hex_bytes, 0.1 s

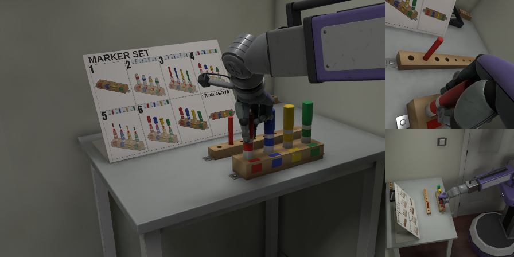R 112 329 877, 0 100 0, 32 0 95, 16, tips 15 31 122, 24 62 123, 6 62 123, -8 31 77, -18 32 69. Base. Camera 425, -2 33 94, 100 5 0

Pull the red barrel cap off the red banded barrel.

8027FB7FA800800800FFF80882B7DF7F97DE7F37FF7E77F38007FB7E9800800800800800800
